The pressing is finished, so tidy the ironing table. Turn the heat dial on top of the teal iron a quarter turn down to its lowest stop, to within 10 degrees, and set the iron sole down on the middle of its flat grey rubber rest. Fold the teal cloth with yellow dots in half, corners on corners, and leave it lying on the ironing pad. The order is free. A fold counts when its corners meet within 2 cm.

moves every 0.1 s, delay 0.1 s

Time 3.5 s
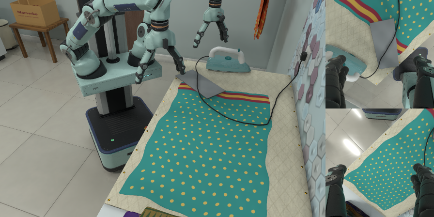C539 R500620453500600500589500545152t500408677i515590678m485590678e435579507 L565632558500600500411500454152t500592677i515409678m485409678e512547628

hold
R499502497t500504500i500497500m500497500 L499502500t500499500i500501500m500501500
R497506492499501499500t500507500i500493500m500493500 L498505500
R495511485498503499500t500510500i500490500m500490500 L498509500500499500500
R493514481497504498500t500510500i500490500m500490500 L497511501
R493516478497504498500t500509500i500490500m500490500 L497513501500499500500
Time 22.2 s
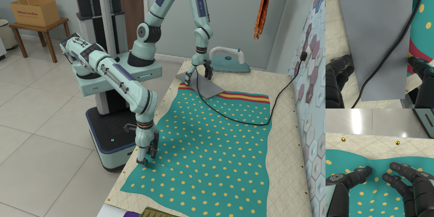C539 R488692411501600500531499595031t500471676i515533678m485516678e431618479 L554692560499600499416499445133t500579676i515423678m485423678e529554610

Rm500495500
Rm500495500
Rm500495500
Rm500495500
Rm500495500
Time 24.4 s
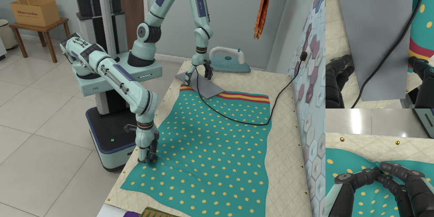C539 R488692411501600500531499595000t500491672i515509673m485497675e431617479 L554692559499600500416499445133t500580676i515424678m485424678e529554610

R497490497 L501500501500497500500
R494489496498500499500 L502500503500495499500t500501500i500498500m500498500
R491493494499501500500t500519489i500490496 L503501505500492499500t500501500i500498500m500498500
R488495493500502500500 L503500507500489500500t500501500i500498500m500498500
R486497492500502500500 L505500508500487500500t500500501
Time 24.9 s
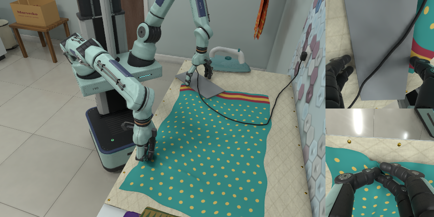C539 R485689409502600498532501595000t500492672i515507672m485498675e428613479 L554692561499600499422499438140t500584675i515422678m485422678e528553611

R487498493500502500500t500519490 L505500508500487500500t500498501i500499500m500499500
R487499493500502501500t500491505i500514507m500505503 L505500508500488500500t500497502
R490499495t500494505i500509507 L504501505500491499500t500496502
Rt500498503i500506505m500508502 L502501502t500496502
Rt500502501i500498501 Lt500495501
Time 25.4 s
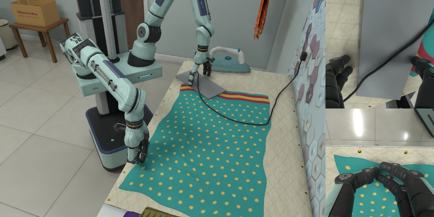C539 R479688405501600498535501594000t500487676i515513677m485501678e425612478 L556692564499600498435498424143t500586676i515420678m485420678e527553613

Rt500505500i500496500 Lt500494501
Rt500504500i500496500 L500500500500500500500
Rt500502499i500499499m500499499 Lt500494501
Rt500513494i500490496m500489495
Rt500523487i500482491m500481490 Lt500495501
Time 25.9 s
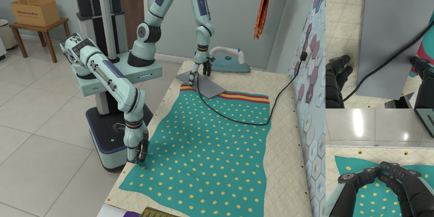C539 R479688405501600498535501594000t500491676i515508677m485506678e425612478 L556692564499600497435497424140t500583676i515420678m485420678e527553613

Rt500527484i500479490m500478488
R500499501
R502495505500502500500t500512491i500493495m500491494 L500497500
R504489511501505500500t500484500i500518501m500517500 L500492500
R507482518501508501500t500466503i500529503m500533502 L501487500t500498501
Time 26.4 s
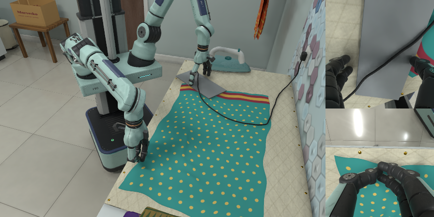C539 R479686407501600498537501593000t500495673i515505675m485504676e424609479 L557691564499600498436498424137t500580676i515420678m485420678e527552614

R509479522501510501500i500536504m500531503 L501485498t500501500
R513482525501512500500t500473502m500527502 L502486494t500502500
R518488526501513500500t500487500m500514500 L504490490501501500500
R522496526501515500500m500507500 L507495484502501499500
R525501526501516500500 L510499480502502499500
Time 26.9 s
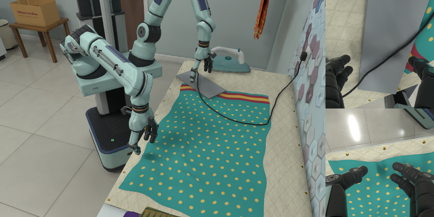C539 R486678419501600499555500583061t500457677i515541679m485541678e426598485 L558684561499600499435499424138t500581677i515420678m485420678e525552614

R526503526501516500500t500501500 L510501478501502499500
R526502526500516500500t500501500 L510500478501502499500
R527502526500516500500 L510500478501501498500
R526502526500516499500 L510500478501501498500
R526503526500516499500 L510501478501502499500
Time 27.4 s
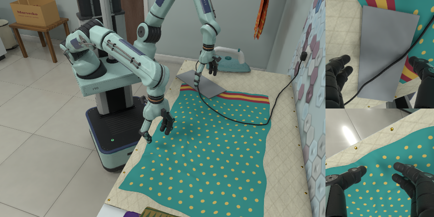C539 R499679433500600500577500563062t500457677i515542679m485542678e433595491 L564684550502600501433502426138t500581677i515420678m485420678e530555604

R526502527500516500500 L511500478501502499500
R527503527501516500500 L511500478502502498500
R527503526501516499500 L510500478
R526502525500516499500 L510500478501501499500
R526502526500516500500 L510500478501502499500
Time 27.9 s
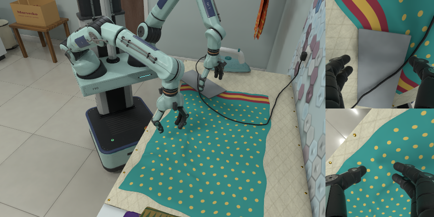C539 R513681447501600500593499538062t500457677i515542679m485542678e442595498 L569684539503600504431505428138t500581677i515420678m485420678e534559595

R527502527500516500500 L508501482
R526502526500516499500 L506501486501501498500
R526502526500516499500 L504500492
R526502526500516499500
R527503526500516500500
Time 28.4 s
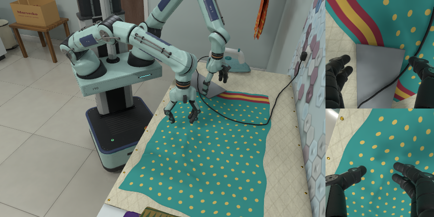C539 R527682461502600499600498509062t500457677i515542679m485542678e451598506 L573685531505600506430508430138t500581677i515420678m485420678e536561589

R527502526500516500500
R526503526500516499500
R526503526500516499500
R524504524500515499500
R522506522500514500500
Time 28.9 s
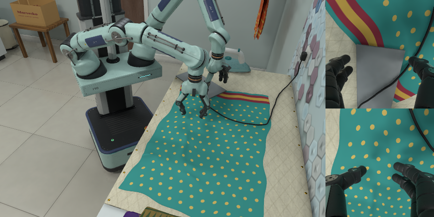C539 R540683475502600499598498480062t500457677i515542679m485542678e461605515 L573685531506600506430508429138t500581677i515420678m485420678e536561589

R515512515501509500500
R507518507501504501500
R502519501
R501515500
R500510500
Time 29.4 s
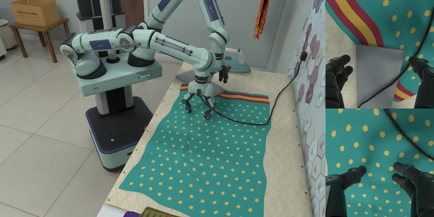C539 R546691480500600500595499469062t500457677i515542679m485542678e465613517 L573685531506600506430508429138t500581677i515420678m485420678e536561589

R500507500
R499505499
L500500500
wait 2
Ri500500499 L501503500
L501506500
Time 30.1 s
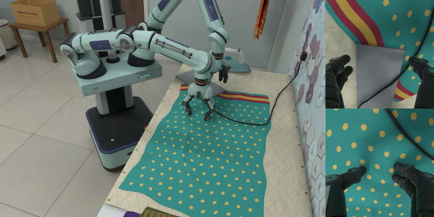C539 R546692480501600500595499469062t500457676i515542678m485541678e465613517 L573685531506600506430508429138t500581677i515420678m485420678e536561589

L502509500
L502510500
Ri500500501 L502509500
R500504500t500500501 L501508500
L500506500
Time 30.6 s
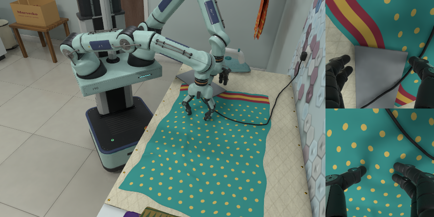C539 R546692480501600499595499469062t500457676i515541678m485542678e465613517 L574690532506600506430508429138t500581677i515420678m485420678e537563587

L500504500
Rm500500499 L502502502
L504501504
R500505499 L507500507
Rm500500501 L509500509
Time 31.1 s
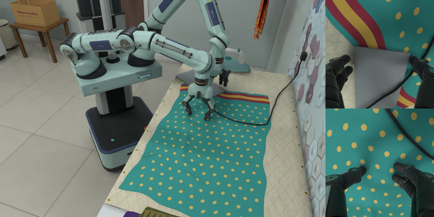C539 R546692480501600500595499469062t500457677i515541678m485541677e465613517 L575691533505600506430508429140t500583676i515420678m485420678e538564588

Rm500500501 L509500510t500498500
L509500510
L509500510t500497500
L509500510t500497501
L508500510
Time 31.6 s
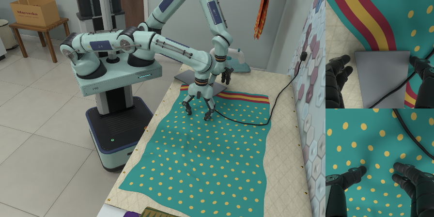C539 R546692480501600500595499469062t500457677i515541678m485542678e465613517 L579691538505600506430508429139t500582676i515420678m485420678e539563590

L508500510t500497501
Rt500500499i500501500 L508500511t500496501
L508501511
L506501509
Ri500501500 L504501507
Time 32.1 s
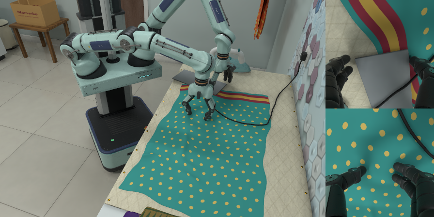C539 R546692480501600499595499469062t500456676i515541678m485541678e465613517 L583691543505600505430508429139t500582676i515420678m485420678e540563593

R499504500 Lt500496501
Rt500501501m500501500
L500500500
hold
Ri500501500 Lt500497501
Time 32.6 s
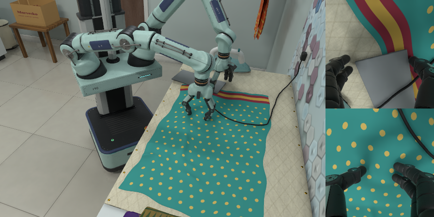C539 R546692480501600500595499469062t500457676i515542678m485542678e465613517 L584690544505600505430508429138t500581676i515420678m485420678e540563594

hold
Rt500503500i500497500m500497500
Rt500505500i500495500m500495500
Lt500498501
Rt500501500i500495500m500495500
Ri500495500m500495500 L501501500
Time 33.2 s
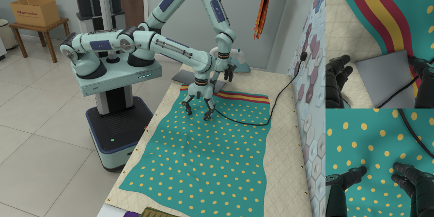C539 R546692480501600500595499469057t500458677i515538678m485539678e465613517 L584690544505600506430508429137t500580677i515420678m485420678e539563594

Ri500495500m500495500
Ri500495500m500495500 L500501500500500500500
Ri500495500m500495500
Ri500495500m500495500 Lt500499500
Ri500495500m500495500
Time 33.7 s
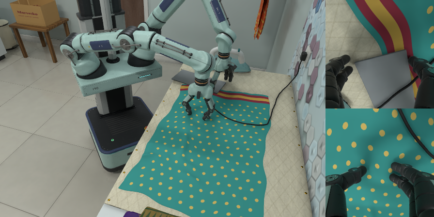C539 R546692480501600499595499469054t500457677i515535678m485534678e465613517 L584691544505600505430507429137t500580677i515420678m485420678e540563594

Rt500501500i500495500m500495500
Ri500494500m500495500
Ri500499500m500495500
Rm500495500
Rt500501500m500495500
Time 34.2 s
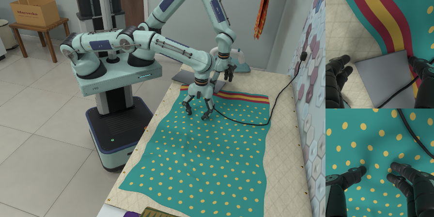C539 R546692480501600500595499469050t500457677i515535678m485526678e465613517 L584691544505600505430507429137t500580677i515420678m485420678e540563594

Rm500495500
Rm500495500 Lt500500501
Rm500495500 Lt500500501
Rm500495500 Lt500500501
Rm500494500 Lt500500499
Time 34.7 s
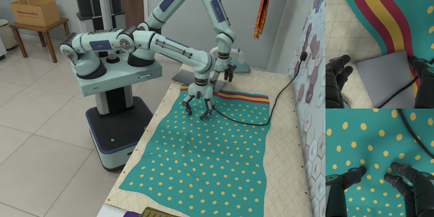C539 R546692480501600499595499469047t500457677i515534678m485520679e465613517 L584691544505600505430508429138t500581677i515420678m485420678e540563594

Rm500494500
Rm500498499
Rt500513498i500490498m500490496
Rt500525494i500481495m500481492
Rt500534489i500474492m500476489
Rt500528490i500477493m500480492
Rt500518493i500484495m500485495
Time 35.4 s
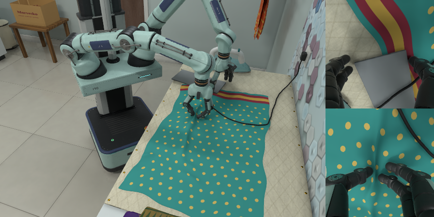C539 R546694480501600500595499469000t500484670i515510672m485501671e465613517 L584691544505600506430508429138t500581676i515420678m485420678e540563594

Rt500514495i500490498m500485496
Rt500516495i500492499m500483495
Rt500517493i500492498m500483493
Rt500519492i500491497m500481492
Rt500520491i500490496m500480491
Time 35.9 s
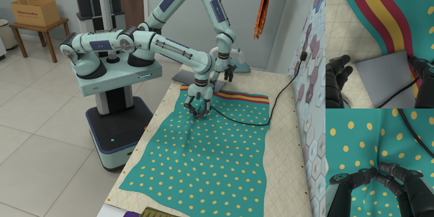C539 R546693480501600499595499469000t500483673i515505672m485500675e465613517 L584691544505600506430508429138t500581676i515420678m485420678e540563594

Ri500490496
Rt500521490i500489496m500480490
Rt500522490
R499498499
R499495498i500489495
R498493496t500523489
R496493493i500489495
R494495489
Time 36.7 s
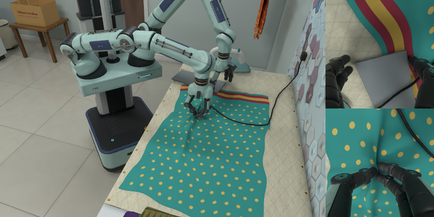C539 R545691479501600500595499469000t500484674i515504673m485500676e464612517 L584691544505600505430508429138t500581676i515420678m485420678e540563594

R493498487i500489495
R492499487
R492499487 Lt500499501
R492498487
R492499486
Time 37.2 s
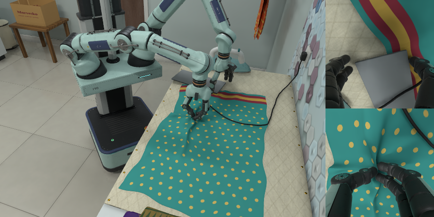C539 R542690473501600500595499469000t500484674i515503673m485500676e462612513 L584691544505600505430508429139t500582676i515420678m485420678e540563594

R492499486i500489494 Lt500498501
R492500486 Lt500497500
R492500487t500523489
R492500487
R492499487 Lt500497501
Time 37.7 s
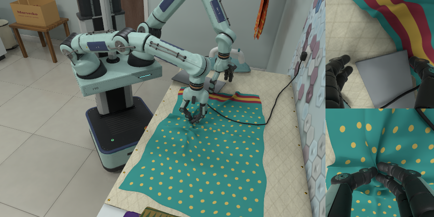C539 R538690466501600500595499469000t500484674i515503673m485500677e460612510 L584691544505600505430508429139t500581676i515420678m485420678e540563594

R493499488
R494499490t500523488
R495500492i500488494
hold
hold
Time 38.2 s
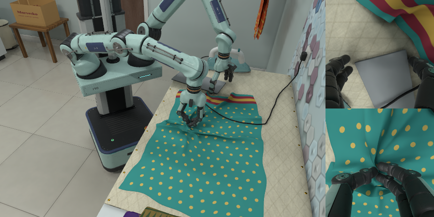C539 R535689460501600500595499469000t500485674i515503673m485500677e459613507 L584691544505600505430508429137t500580677i515420678m485420678e540563594

Lt500499500
hold
Lt500500501
Rm500479488 Lt500501500i500502500m500501500
Rt500516492i500495497m500487492 L500496500i500505500m500505500
Rt500498499i500513503m500510499 L500490499i500509500m500508500
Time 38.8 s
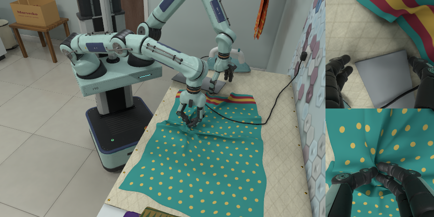C539 R535689461501600500595499469000t500485674i515503673m485500677e459613508 L584690544505600505430508429136t500581677i515422678m485422678e539563594

Rt500480503i500529505m500532502 L500483499500501500500i500510500m500510500
Rt500474504i500531505m500530502 L499479499500503500500i500511500m500511500
R500497500500500499500i500525503m500529502 L500478501500508501500i500511500m500511500
R500493500 L501479503500514501500i500511500m500511500
R500488500499500499500t500497500i500505500 L502479505500518501500i500511500m500511500
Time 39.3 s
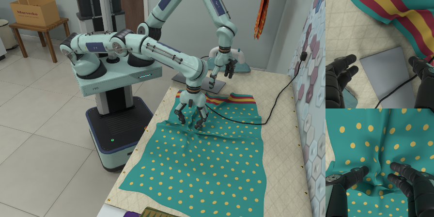C539 R535688461501600500595498469053t500461677i515537678m485536678e459612507 L584680545505600505422507438120t500581677i515439678m485438678e536559599

R500484500 L502479505500519502500i500512500m500511500
R500482500499500499500 L502479505500519502500i500512500m500511500
R500483500 L502480505500519502500i500512500m500512500
R498484498499500499500 L501480506500519501500i500511500m500512500
R496485496499500499500 L502480506500519501500i500511500m500512500
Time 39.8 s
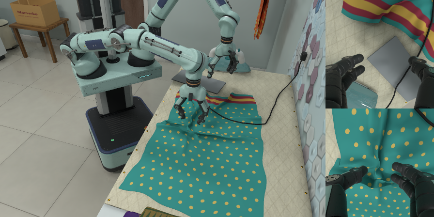C539 R535680460503600498595496469056t500460677i515538678m485539678e457607508 L585669547504600503405505469103t500581677i515456678m485455678e533556605

R492488492499498499500 L502480505500519501500i500510500m500511500
R488491487499495499500 L502480505500519502500t500482501i500503500m500503500
R484495482499493500500 L502480506500519502500t500488500
R480497478499492500500 L502480506500519502500t500488499i500502500m500502500
R478499476499491501500 L502482507500519501500t500493499i500503500m500504500
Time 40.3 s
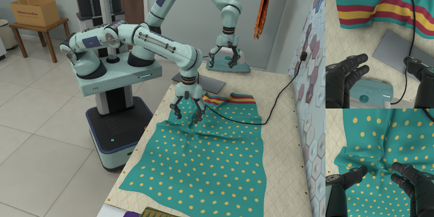C539 R528676453504600496597495478056t500460677i515538678m485539678e452601505 L586659550502600501400502503082t500568677i515463678m485463678e530554610

R477499474499491500500 L503483508500518501500t500491499
R477500475499491500500 L504486510500518501500t500490500
R477500474499491500500 L505488512500519501500t500489500
R478499474498491501500 L505490514501519501500t500489500
R477500474498491501500 L505492516501519501500t500489500
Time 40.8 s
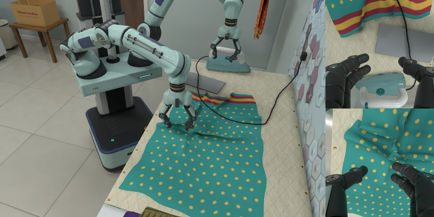C539 R517675439505600495600495494056t500460677i515538678m485539678e444599498 L588652556501600500407500537064t500553676i515466678m485467678e527553614

R477500475498491500500 L506495517500519500500t500489500
R476500474499492500500 L507496519500519500500t500488500
R477499474499492500500 L507497520500519500500t500492500m500501500
R478501474499491501500 L507499520500519500500t500488498i500511498m500510498
R477500474498491501500 L507499521501519500500t500499500i500501500m500499500
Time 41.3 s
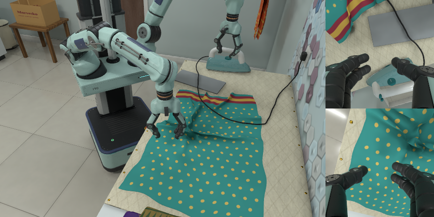C539 R505676425505600493599496511056t500460677i515538678m485539678e438600491 L591650566501600500425500567046t500537676i515468677m485469678e525552618

R477500474498491500500 L507498522501519500500t500498501m500498501
R477500474498491500500 L508498521500519501500t500501501m500495501
R477500474499491500500 L507499521500518501500
R481499478499493500500 L507499521500518500500
R484500482499494500500 L507498521501519500500
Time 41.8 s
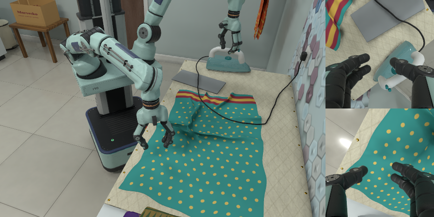C539 R494676412506599492596496526056t500460677i515538678m485539678e432604485 L595649577500600500452500588046t500535677i515467678m485467678e523551621

R491500489 L508498521501519500500
R496500495 L508499521500519500500
L507499521500519500500
L507498521500519500500
L507498521500519500500
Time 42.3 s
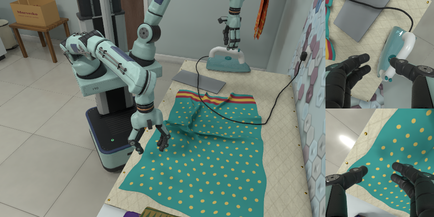C539 R491676409507599491596496529056t500460677i515538678m485539678e431605484 L599648589500600500489500599046t500535677i515467678m485467678e522551624

L508499521500519500500
L507499521501519500500
L507498521501519500500
L506498518500516500500
L505499514500513500500
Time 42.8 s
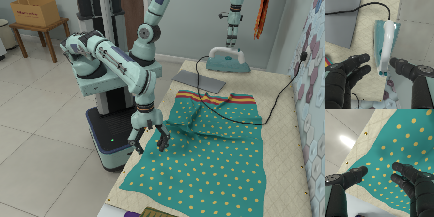C539 R491676409507599491596496529056t500460677i515538678m485539678e431605484 L602648599500600500519500598046t500535677i515467678m485467678e522551625

L503500508500508500500
L502500504
hold
hold
hold
R501507500 L500505500500501500500
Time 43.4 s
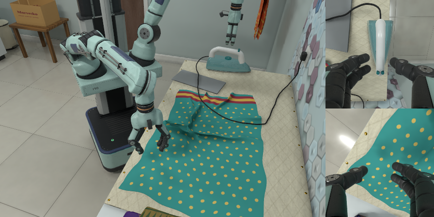C539 R491676409507599491596496529056t500460677i515538678m485539678e431605484 L603648601500600500526500597046t500535677i515467678m485467678e522551625

R501516500501500501500 L501511500500503500500
R501524501 L503517500500505500500
R501527500501500502500 L504521500500505500500
R501525500502500501500 L502524501500503500500
R501522499502500501500 L501526501
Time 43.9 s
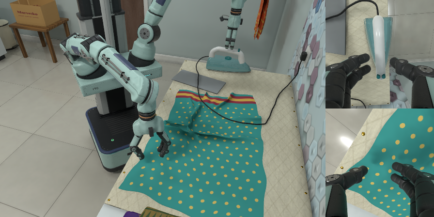C539 R492688409504600494596498529056t500460677i515538678m485539678e433612482 L604658602500600501532500595046t500535677i515467678m485467678e526553624

R500516499 L500526500500501499500
R500512500 L500525501
R500508500 L500522501
R500506500 L500516500
L500509500
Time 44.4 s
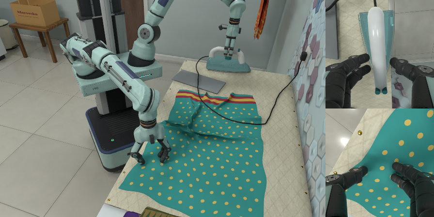C539 R492692409504600494596498529056t500460677i515538678m485539678e434615482 L605669602500600501533499594046t500535677i515467678m485467678e530555622

hold
hold
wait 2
Rt500502500i500498500m500498500 Lt500498500i500501501m500502500
Rt500505500i500495500m500495500 Lt500495500i500504501m500505500
Lt500495500
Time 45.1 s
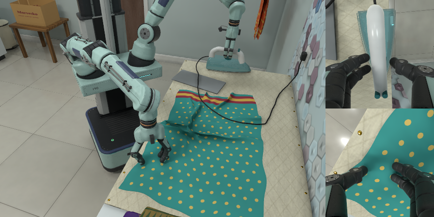C539 R492692409504600494596498529054t500460677i515538678m485537678e434615482 L605669602501600500533499594043t500533677i515468678m485468678e530555622

Rt500505500i500495500m500495500 Lt500495500i500506500m500505500
Rt500501500i500495500m500495500 Lt500495500i500506500m500505500
R501504501i500495500m500495500 Lt500495500i500506500m500505500
Ri500495500m500495500 Lt500495500i500506500m500505500
Ri500494500m500495500 Lt500495500i500506500m500505500
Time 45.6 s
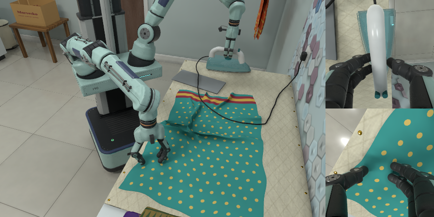C539 R492692409504600494596498529048t500461677i515533678m485529678e434615482 L605669602501600500533499594027t500526677i515477678m485476678e530555622

Rt500501500m500495500 Lt500495500i500506500m500505500
Ri500494500m500495500 Lt500495500i500506500m500505500
Rt500501500i500494500m500495500 Lt500495500i500506500m500505500
Ri500494500m500495500 Lt500495500i500506500m500505500
Ri500493499m500495500 Lt500495500i500506500m500505500
